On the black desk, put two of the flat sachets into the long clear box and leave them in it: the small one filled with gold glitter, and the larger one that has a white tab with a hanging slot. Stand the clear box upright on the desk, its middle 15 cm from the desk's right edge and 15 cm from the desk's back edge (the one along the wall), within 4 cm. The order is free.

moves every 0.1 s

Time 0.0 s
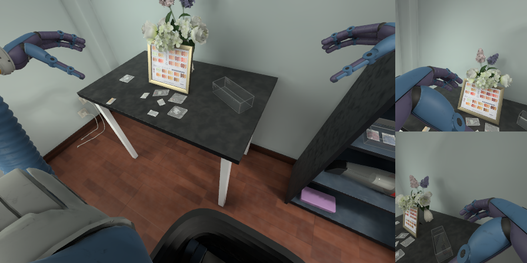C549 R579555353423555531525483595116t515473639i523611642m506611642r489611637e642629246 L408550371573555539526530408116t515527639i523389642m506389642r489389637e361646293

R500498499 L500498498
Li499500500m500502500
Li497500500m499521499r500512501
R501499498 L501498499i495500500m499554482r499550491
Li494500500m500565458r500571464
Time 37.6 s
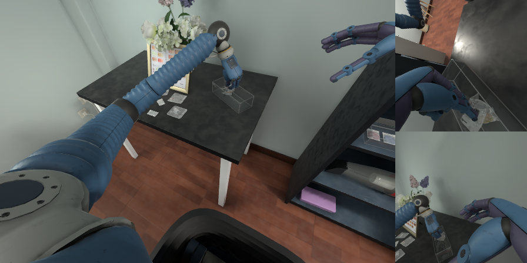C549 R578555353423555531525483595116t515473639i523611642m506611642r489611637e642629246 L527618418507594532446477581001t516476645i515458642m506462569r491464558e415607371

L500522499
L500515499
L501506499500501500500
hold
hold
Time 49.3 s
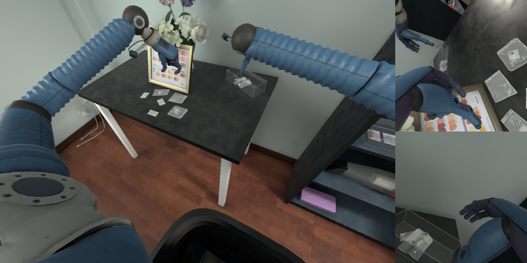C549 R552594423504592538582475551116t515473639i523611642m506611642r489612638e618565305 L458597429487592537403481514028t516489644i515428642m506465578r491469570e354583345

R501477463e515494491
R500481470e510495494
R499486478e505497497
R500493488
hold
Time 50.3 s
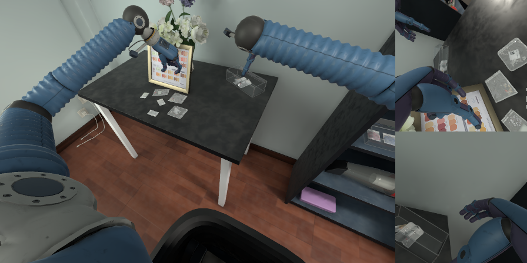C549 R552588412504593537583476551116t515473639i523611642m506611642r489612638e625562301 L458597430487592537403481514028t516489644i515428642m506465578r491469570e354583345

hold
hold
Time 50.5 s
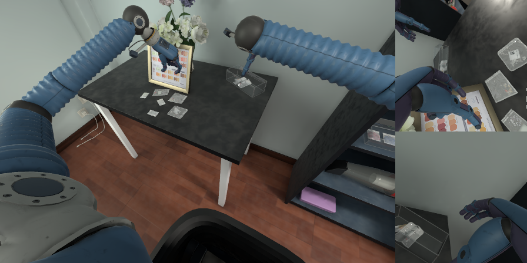C549 R552588412504593537583476551116t515473639i523611642m506611642r489612638e625562301 L458597430487592537403481514028t516489644i515428642m506465578r491469570e354583345

hold
hold
hold
hold
hold
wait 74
done
